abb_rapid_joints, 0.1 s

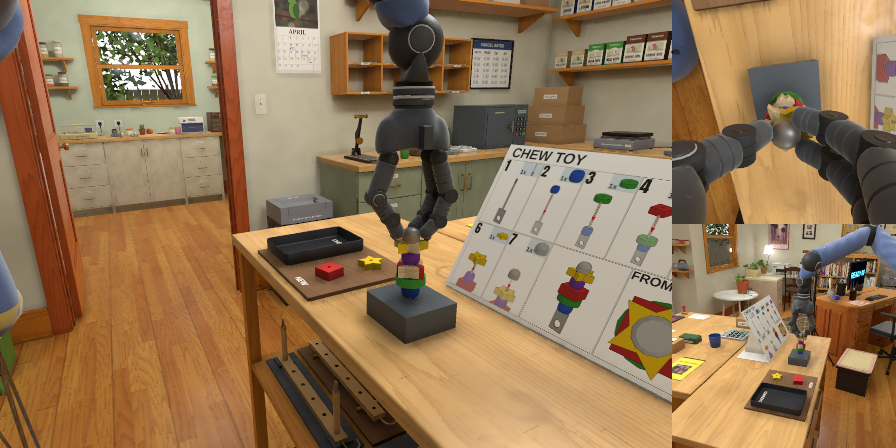R joints -9 120 3 120 -69 22 166, 545 -590 165, -1 0 -100, 78 -63 0, 17, tips 0 -21 176, 15 16 178, -15 21 178. Torso joints 631. Base. Camera -42 -854 354, 79 54 -28, 56 -83 -2
MoveAbsJ [-8.9,119.8,3.4,119.7,-69.3,21.9,166.0], vmax, fine, tool0;
g_MoveTo 17.2;
Set_thumb [0.0,-21.2,176.3];
Set_index [15.2,15.6,178.2];
Set_middle [-15.2,21.3,178.0];
Set_torso [631.3];
Set_base [0.0,0.0,0.0];

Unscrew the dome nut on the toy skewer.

MoveAbsJ [-8.3,119.9,2.7,120.1,-68.7,21.3,160.2], vmax, fine, tool0;
g_MoveTo 1.4;
Set_thumb [0.0,-15.8,174.5];
Set_index [15.2,13.3,176.7];
Set_middle [-15.2,16.3,177.2];
Set_base [0.1,0.1,0.0];
